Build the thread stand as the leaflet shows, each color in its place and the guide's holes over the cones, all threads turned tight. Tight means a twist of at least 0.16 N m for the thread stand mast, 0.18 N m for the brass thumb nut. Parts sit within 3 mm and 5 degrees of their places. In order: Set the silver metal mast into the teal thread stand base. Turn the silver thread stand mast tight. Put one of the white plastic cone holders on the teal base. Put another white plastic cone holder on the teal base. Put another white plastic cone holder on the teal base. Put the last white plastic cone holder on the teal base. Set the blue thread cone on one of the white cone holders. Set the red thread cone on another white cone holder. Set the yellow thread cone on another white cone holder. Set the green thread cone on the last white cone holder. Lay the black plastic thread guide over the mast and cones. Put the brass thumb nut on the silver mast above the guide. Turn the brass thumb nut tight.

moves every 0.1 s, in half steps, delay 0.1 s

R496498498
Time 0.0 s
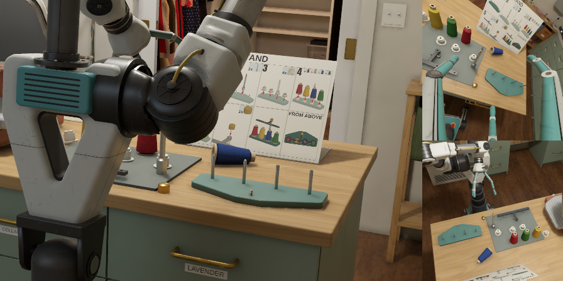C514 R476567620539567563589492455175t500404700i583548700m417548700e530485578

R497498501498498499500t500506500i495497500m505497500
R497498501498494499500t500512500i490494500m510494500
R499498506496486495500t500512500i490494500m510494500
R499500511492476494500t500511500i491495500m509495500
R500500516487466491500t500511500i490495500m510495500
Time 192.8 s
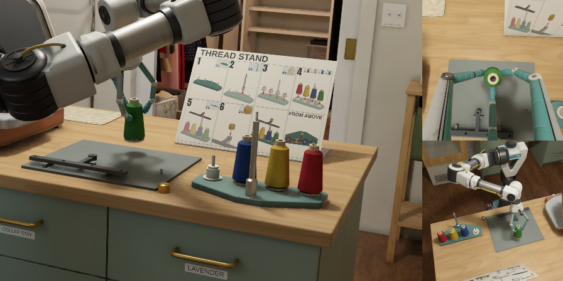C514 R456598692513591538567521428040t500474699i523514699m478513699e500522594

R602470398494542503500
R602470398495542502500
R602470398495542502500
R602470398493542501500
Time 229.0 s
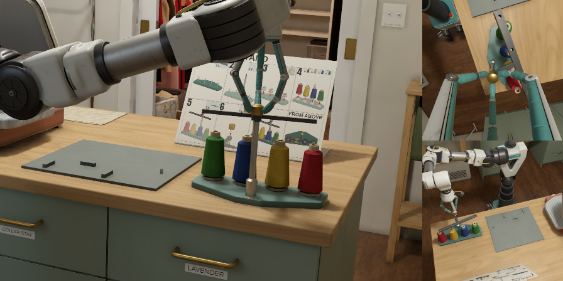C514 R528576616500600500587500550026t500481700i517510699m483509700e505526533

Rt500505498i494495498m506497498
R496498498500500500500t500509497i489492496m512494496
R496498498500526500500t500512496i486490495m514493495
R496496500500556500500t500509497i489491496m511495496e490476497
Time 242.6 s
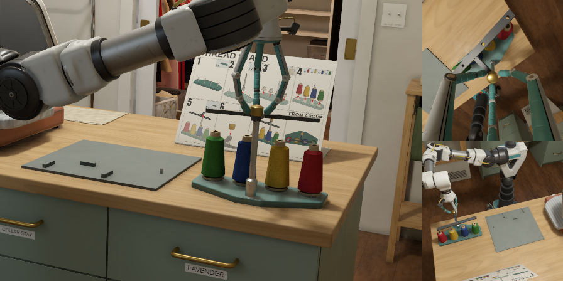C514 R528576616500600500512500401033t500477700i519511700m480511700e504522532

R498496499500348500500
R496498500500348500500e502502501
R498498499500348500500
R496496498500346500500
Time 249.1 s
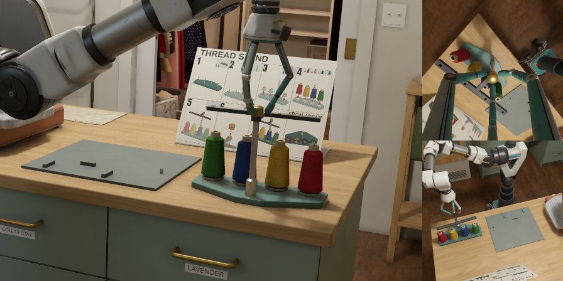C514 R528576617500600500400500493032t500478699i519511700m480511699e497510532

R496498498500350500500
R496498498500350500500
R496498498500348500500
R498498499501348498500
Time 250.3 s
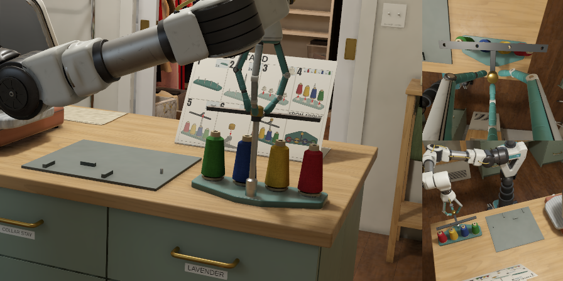C514 R528576616500600500579500438032t500478699i519511700m480511699e504524532

R498496499500348500500e503506499
R496496498500352500500t500503500i497498500m502499500e500500500
R496498498500368500500t500505500i495497500m504498500
R496498500500390500500
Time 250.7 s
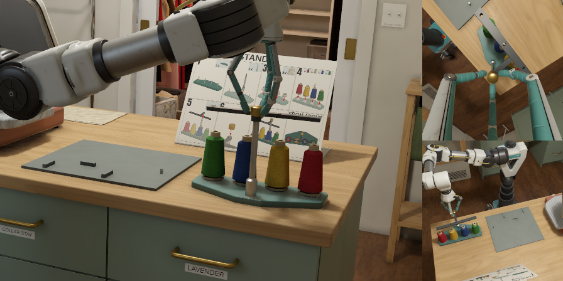C514 R528576616500600500599500514031t500478699i519511700m481511699e504524532

R496498500500426500500t500501500i500499499m504498500
Ri498498499m501500500
Rt500505498i493495497m506497498
R496496498500500500500t500509497i488493496m510495496
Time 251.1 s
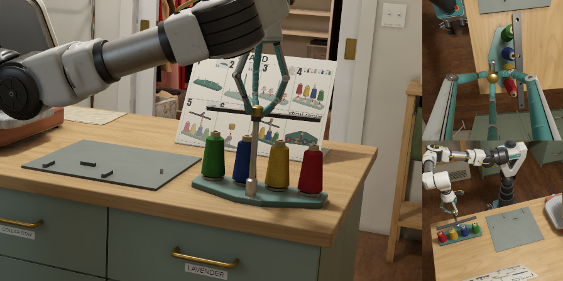C514 R528577616500600500581500558026t500481700i517510700m483509700e505524533

R496496498500526500500
R496494498501556498500i490493497m509495497
R496494498501592498500
R496494498501622498500m508494497
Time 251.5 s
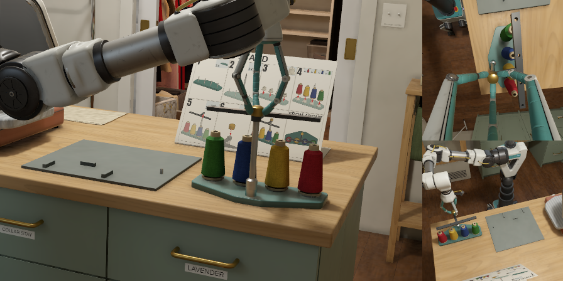C514 R528577616500600500586501551023t500482699i516509699m485510699e504524533

R496496498500640500500
R496496498500650500500
R498496499500652500500i488495496m507493497e482462500
R496496498501654498500
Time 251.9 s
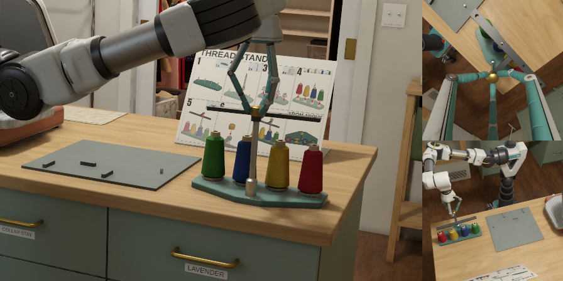C514 R528577616500600500599500486023t500482699i516509700m485510699e502520532

R496496498501654498500
R496496498501654498500
R496496498500654500500
R496496498500654500500
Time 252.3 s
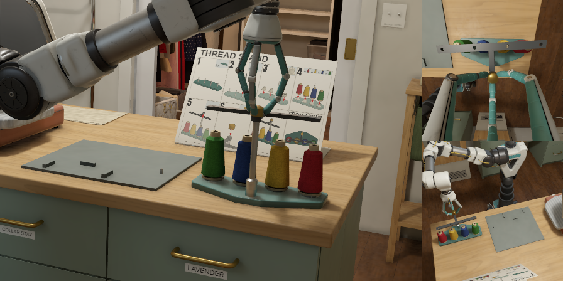C514 R528577616500600500557500418023t500482699i516509700m485509699e499513532

R496496498500654500500
R496496498500654500500
R496496498501654498500e466448513
R496496498501654498500
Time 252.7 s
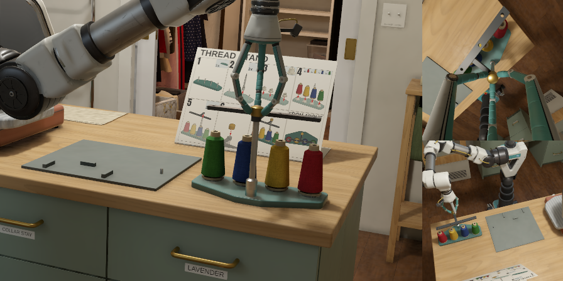C514 R528577617500600500479500402023t500482699i515509699m484509699e494505533

R496496498500654500500
R497496496500654500500
R497496496500654500500e477468517
R496496498500650500500e494490508
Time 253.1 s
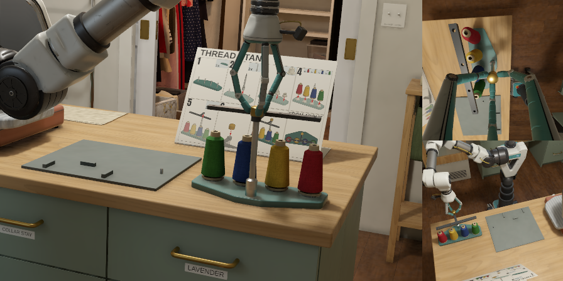C514 R528577617500600500414500448023t500482699i515509699m484509699e488496536

R496496498500636500500i490494497m510494497e503502504
R496496498500612500500e513514498
R496496498500576500500
hold
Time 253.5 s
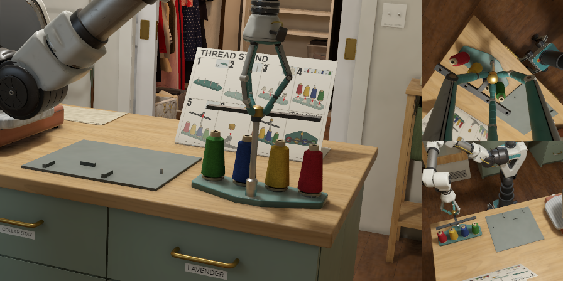C514 R528577616500600500402500520023t500482699i515509700m484509699e486494536

Ri490495497m508493497
R496496498500506500500
hold
hold
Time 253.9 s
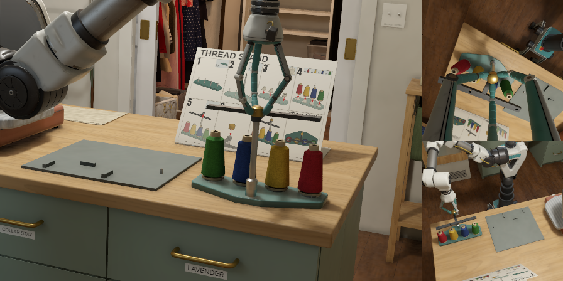C514 R528577617500600500407500537023t500482699i515510700m484509699e487495536

R496496498500502500500t500510498i488493496m511492496
R496496498500506500500t500516495i480488492m519488492
R496496498500512500500t500519494i476486490m523485490
R496494498500520500500
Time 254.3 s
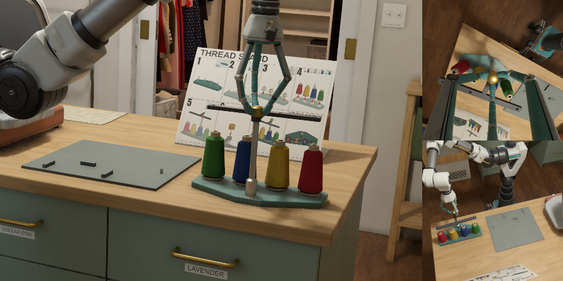C514 R528577616500600500408500539022t500483699i515509700m484509699e487495536

R495494497500528500500
R496494498500534500500e501498503
R496494498501536498500e507508499
R496494498501538498500m524485489e514518494
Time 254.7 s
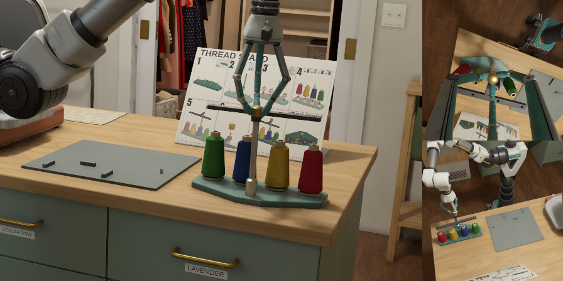C514 R528577616500600499415500552021t500483699i514509699m485509699e486493537

R496494498501538498500
R496494498500538500500
R496494500500536500500
R496494498500536500500
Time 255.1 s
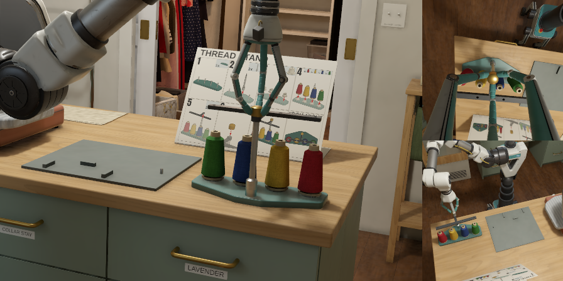C514 R528577616500600500427500568021t500484699i515508699m485509699e486494536

R496494498500536500500t500519493i474487489m524483488e506506501
R496494498502538501500t500522492i470486487m527481486e514516496
R496494498502538501500t500524491i467484485m531479484
R496494498501538498500t500526490i466483484m532478483
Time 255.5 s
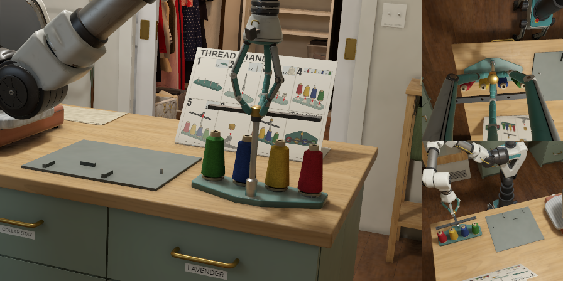C514 R528577616500600500441500581021t500484699i515508699m485509699e486494537

R496494500501538498500t500525490e503500504
R496492500501538498500e507506499
R496492500500538500500e516516495
R496492498500536500500e513514498
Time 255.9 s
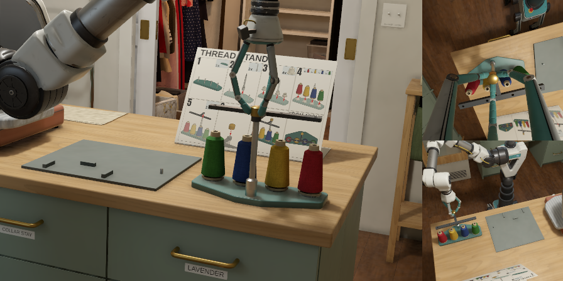C514 R528577616500600500459500591020t500484698i515508699m486509699e486494537

R496496498500500500500i465485484e506506501
hold
hold
hold
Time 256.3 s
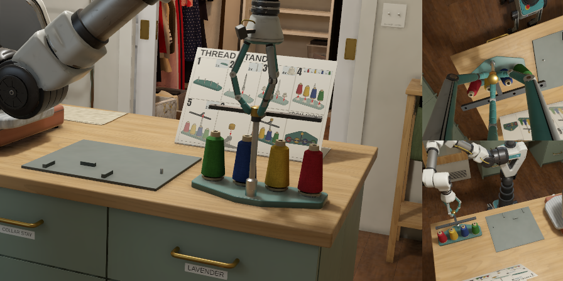C514 R528577616499600500462500593020t500484698i514509699m485509699e487494536

hold
hold
R496496500501502498500
R496496500501506498500
R496496500500514500500
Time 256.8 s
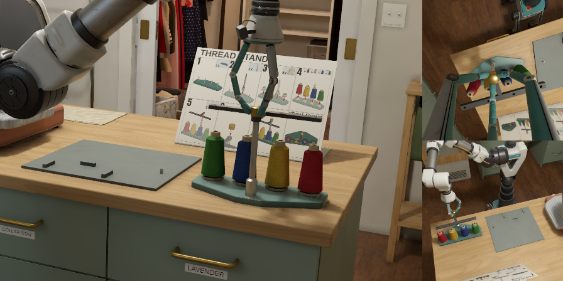C514 R528577616500600500461500592020t500484698i514509699m485509699e486494536

R497496501500522500500i465485484m532477483
R497496501500528500500e508508502
R496496498500496500500e507508499
hold
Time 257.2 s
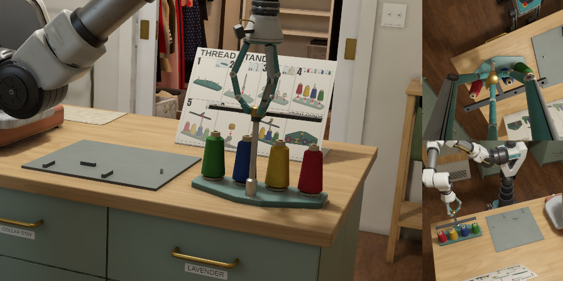C514 R528577616499600500471500596020t500484698i515508699m486509699e486493537

hold
hold
hold
R496498498501516498500i465484483m533477481
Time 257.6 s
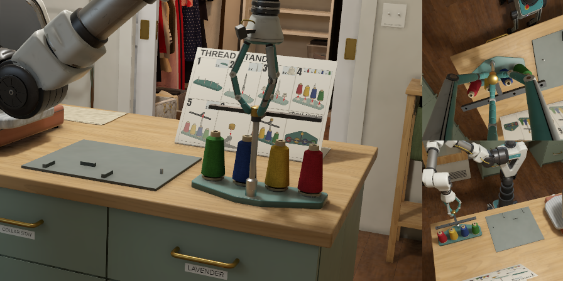C514 R528577616499600500464500593020t500484698i514509699m485508699e486494537

R496498500501532498500e506506501
R496496500500544500500t500525490i464484483m534476481e510510498
R496496498500548500500i463485483
R496496498500536500500t500526490
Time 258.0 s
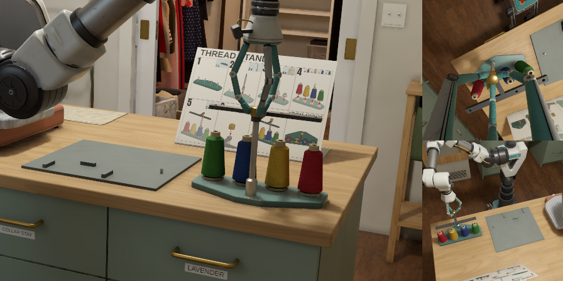C514 R528577616499600500479500598020t500484698i514508699m485509699e486494537

R496496498i462486483
hold
hold
Ri461488483m532473481
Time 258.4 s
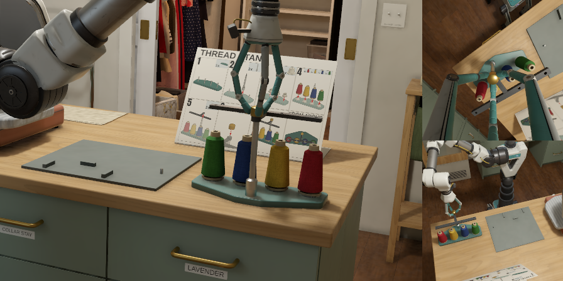C514 R528577616499600500490500600020t500484698i515507699m486510699e486493537

hold
hold
R496496498500506500500
R496496498500508500500
R496496498500510500500i461489483m531473481
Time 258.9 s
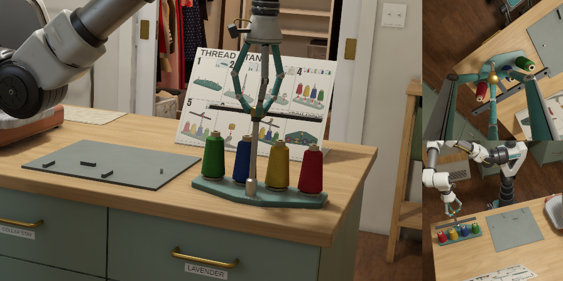C514 R528577616499600500491500600020t500484698i515507699m486510699e486493537

R496496498498510499500
hold
R496496498499506497500
R496496498501504498500
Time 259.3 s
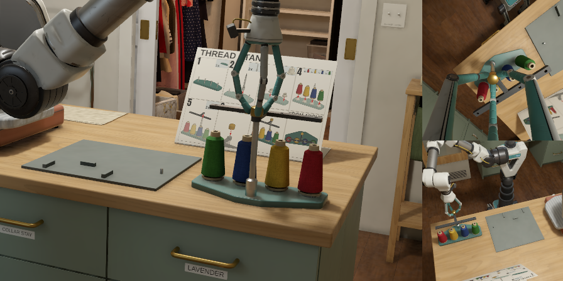C514 R528577616499600500495500600020t500484698i515508699m486510699e486493537

Rt500525491i461490483m531472481
hold
hold
Ri461491483m531471480
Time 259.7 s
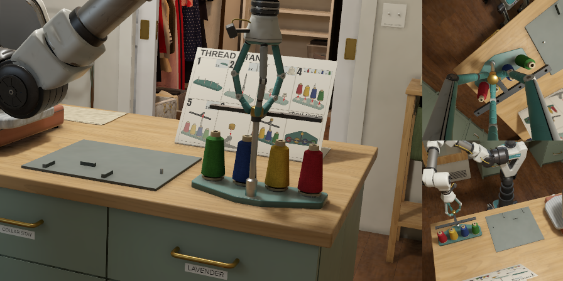C514 R528577616500600500496500600020t500484698i515508699m486509699e485493537

R498496499500504500500
R498496499500506500500
hold
hold
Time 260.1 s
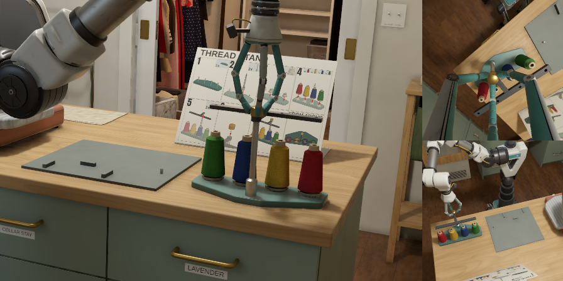C514 R528577616499600500497500600020t500484698i514508699m486509699e485493537

hold
Ri461492483
hold
Rt500513496i480494493m516485492
Rt500499500i500499500m500500501
R496494498i501500500m499500500
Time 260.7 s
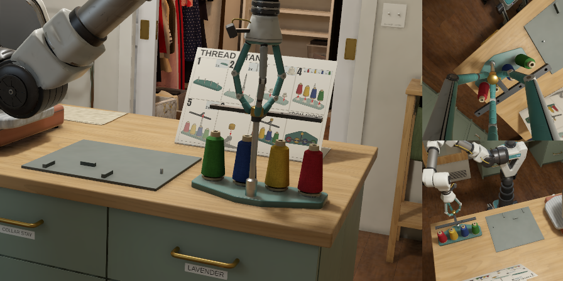C514 R528577616499600500498500600021t500484698i515508699m485509699e485493537

Rt500499500i501501500m499500500
Rt500499500i500502500m498500500
R496496498500502500500t500498500i501502500m498501500
Rt500493500i506505500m494503500
hold
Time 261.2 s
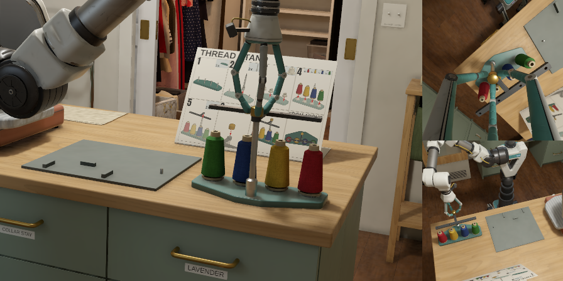C514 R528577616499600500499500600027t500481699i518510700m482511700e485492537

Ri504502500
Rt500499501m499500500
R496496500t500499501
R496486500
R497472501500498500500
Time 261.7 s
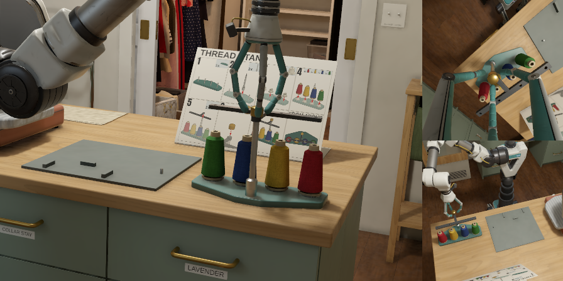C514 R528577616499600500499500600040t500474700i523513700m477513700e485492537

R499462506500490500500
R501458514501480498500
R505470525501466498500
R507482533498458499500
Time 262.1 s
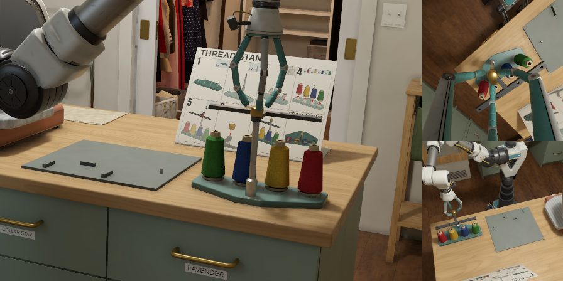C514 R528573617499600500496500600040t500474700i523513700m477513700e485492538

R509492539500452500500
R511498540500450500500
R511500540501448498500
R511500540501448498500
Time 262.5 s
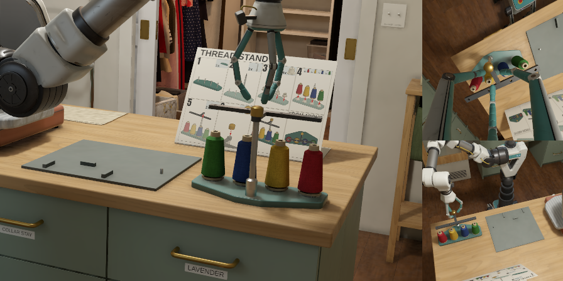C514 R530571623499600500472500596040t500474700i523513700m477513700e487493543

R509500539501448498500
R509500539500450500500
R507508533500458500500
R506516526501466498500
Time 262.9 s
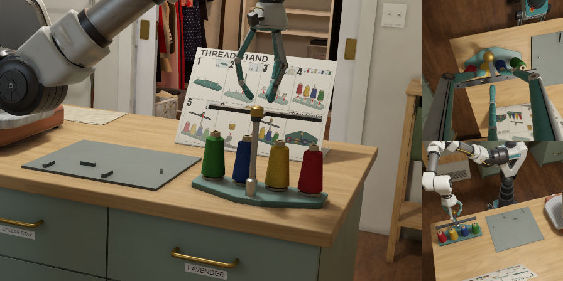C514 R532571629500600500447500585040t500474700i523513700m477513700e490495549

R502532517501478498500e525528513
R500544509
R497546501
R498542499
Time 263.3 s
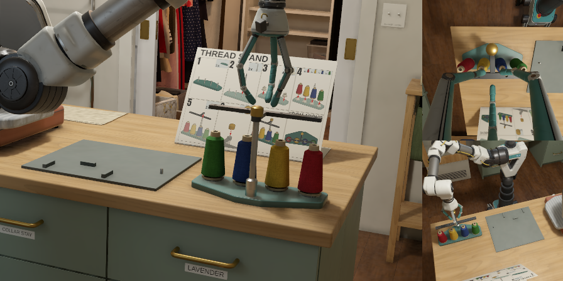C514 R533575633500600500435500576040t500474700i523513700m477513700e493498551

R496528498
hold
hold
Rt500504500i497499500m502499500
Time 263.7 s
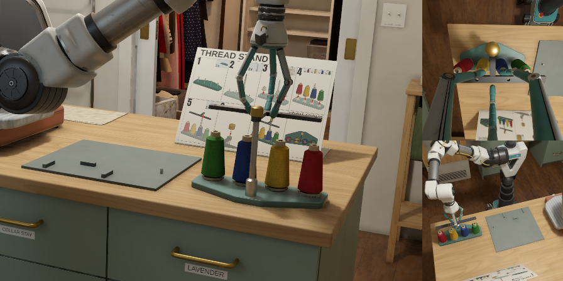C514 R533581633500600500434500575040t500474700i523513700m477513700e495500551

Rt500506500i495498500m504497500
Rt500506500i495498500m504497500
Rt500506500i495497500m504498500
Rt500502500i495497500m504498500
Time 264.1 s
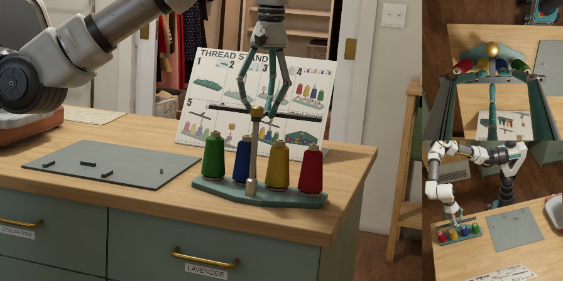C514 R533582633500600500434500575030t500479700i519511700m481511699e495500551

Ri495497500m504498500
Rt500499500i495497500m504498500
Ri494497500m500500499
Ri493497499
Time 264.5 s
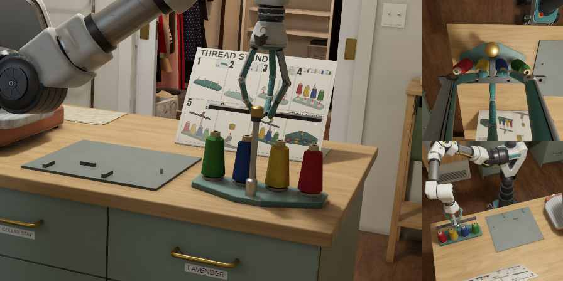C514 R533581633500600500434500575025t500480700i516508700m484509700e495500551

Ri492497499
Ri492497498
Rm500501500
Rt500506498i492497497m504498499
Rt500511497i485494494m511494497
Rt500515495i479490491m517490494
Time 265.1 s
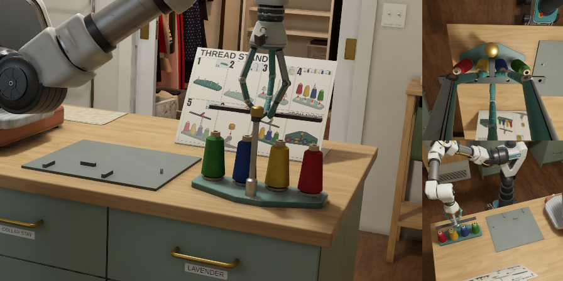C514 R533581633500600500434500575022t500481700i513505701m483510699e495500551

hold
hold
Rm517491494
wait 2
R500496500
R502496501500502500500
R503496499500504500500
R503496499500506500500
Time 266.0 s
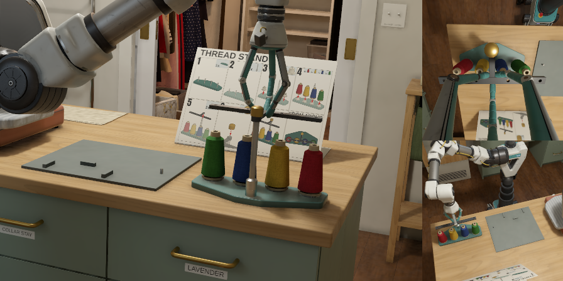C514 R533582633500600500435500576018t500485698i512505700m484509699e495500551

R503496499501506498500
R504496500501506498500
hold
R503496499
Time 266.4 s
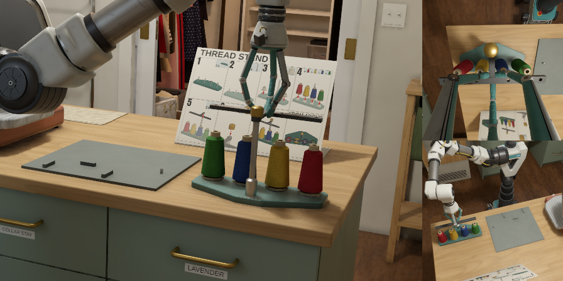C514 R533582633500600500437500578018t500485698i512505700m485510699e495500551

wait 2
R503496499t500510497i479491492m516489494
R503496499501502498500
R504496500501504498500
hold
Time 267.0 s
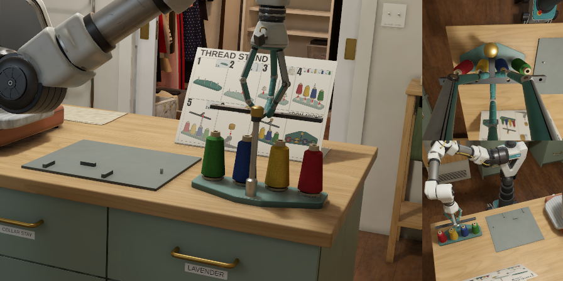C514 R533582632500600500438500578018t500485698i512505700m485510699e495500551

hold
R503496499
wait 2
R503494499t500508498i484494494m512492496
Rt500503499i494498498m504497498
Rt500499500i501500500m499500500
Rt500499500i501500500m499500500
